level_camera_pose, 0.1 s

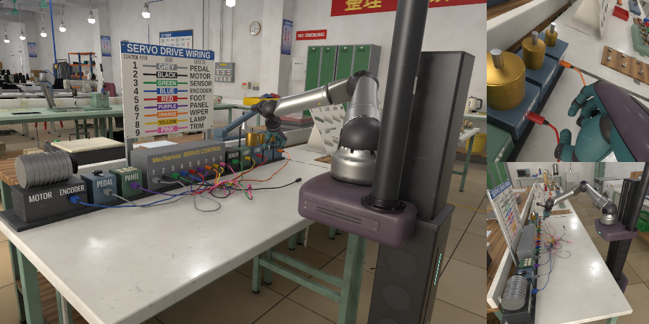R 124 317 1470, -26 95 20, 65 2 76, 10, tips 17 29 106, 18 65 108, 6 43 74, -10 40 66, -21 39 60. Base. Camera 403, 1 25 97, 100 -4 0
R531579618474595520565502576010t500500500i500500500m500500500r500500500l500500500 B500500500

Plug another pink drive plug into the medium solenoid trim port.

R531579617474594522566501576011
